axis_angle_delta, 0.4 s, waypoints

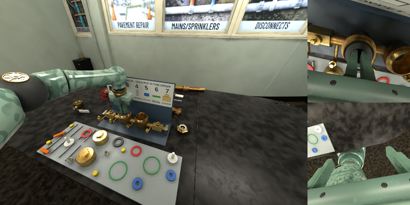R 339 -285 408, 0 -1 -100, -25 -97 0, 110. L 660 220 100, -1 1 -100, -21 -98 0, 8. Base. Head 6 36. Camera 215 8 501, 80 8 -59, 10 -100 0

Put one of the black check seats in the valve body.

right position: 0.0 0.0 0.0
left position: 0.0 0.0 -3.3; gripper: 1.1
base: 0.0 0.0 0.0
